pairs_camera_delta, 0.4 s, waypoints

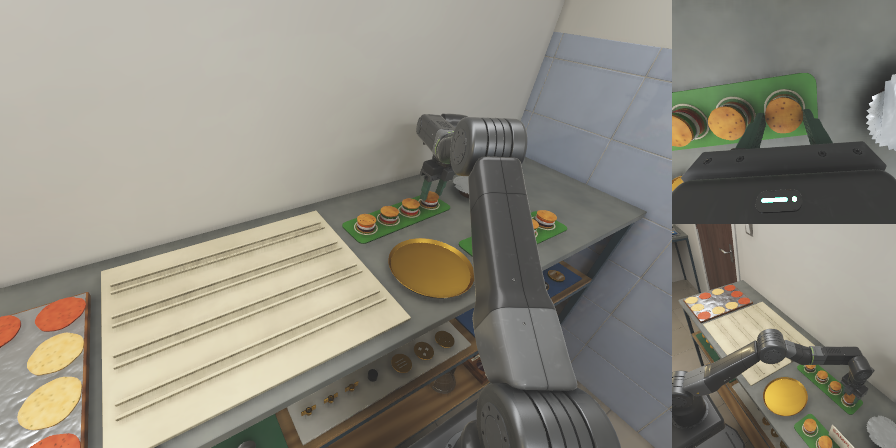R 307 -98 1074, -8 74 66, 87 -27 41, 54. Base. Camera 601, 3 -80 -60

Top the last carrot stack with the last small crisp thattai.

position x=+0 y=-1 z=+0 rotation rx=-0.2 ry=+0.3 rz=-0.4 grip=+13 | base forward=+0 left=+0 turn_left=+0.0
